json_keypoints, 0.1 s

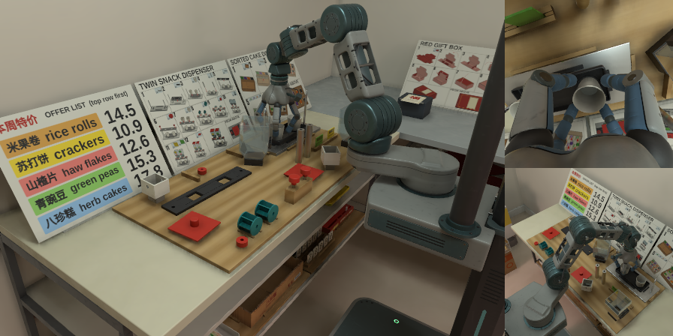R 599 -81 72, 0 0 -100, 87 49 0, 64, tips 0 -42 158, 41 0 158, 0 41 157, -42 0 158. Base. Camera -133 1082 607, 52 -72 -45, -81 -59 2
{"arm": {"points": [599.0, -80.6, 191.6, 562.4, -101.1, 71.5, 635.6, -60.1, 71.6], "thumb": [0.0, -41.6, 157.7], "index": [41.1, 0.0, 157.7], "middle": [0.0, 41.3, 157.0], "ring": [-41.6, 0.0, 157.6]}, "base": [0.0, 0.0, 0.000]}

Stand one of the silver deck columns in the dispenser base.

{"arm": {"points": [599.0, -80.6, 203.5, 562.3, -101.1, 83.4, 635.9, -59.9, 83.5], "thumb": [0.0, -41.6, 157.8], "index": [40.9, 0.0, 157.8], "middle": [0.0, 41.3, 156.9], "ring": [-41.5, 0.0, 157.7]}}
